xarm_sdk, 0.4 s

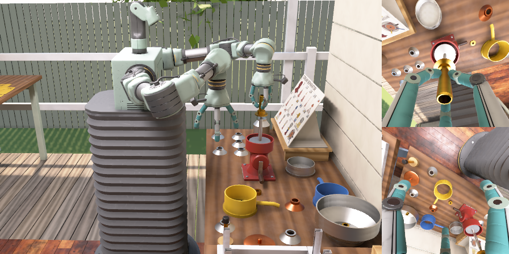R 338 -332 351, 0 0 -100, 0 100 0, 142, tips 0 -82 147, 71 41 147, -71 41 147. L 539 -5 332, 0 0 -100, 20 -98 0, 17, tips 0 15 146, 15 -9 145, -15 -8 146. Base. Camera 301 -1629 861, -4 93 -36, 100 4 -1
right.set_servo_cartesian([337.8, -332.0, 350.8, 180.0, 0.2, 179.9])
right.set_gripper_position(850)
right.move_thumb(0.0, -81.8, 146.7)
right.move_index(70.7, 40.8, 146.7)
right.move_middle(-70.7, 40.8, 146.7)
left.set_servo_cartesian([538.6, -4.6, 331.8, -180.0, -0.1, 11.6])
left.set_gripper_position(99)
left.move_thumb(0.0, 14.7, 145.9)
left.move_index(15.1, -8.9, 145.4)
left.move_middle(-14.6, -7.9, 146.0)
base.move(0.0, 0.0, 0.0)

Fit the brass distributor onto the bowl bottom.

left.set_servo_cartesian([538.2, -4.6, 320.0, -180.0, -0.1, 11.6])
left.set_gripper_position(10)
left.move_thumb(0.0, -3.3, 135.9)
left.move_index(-7.4, 3.6, 130.6)
left.move_middle(8.0, 5.4, 131.0)
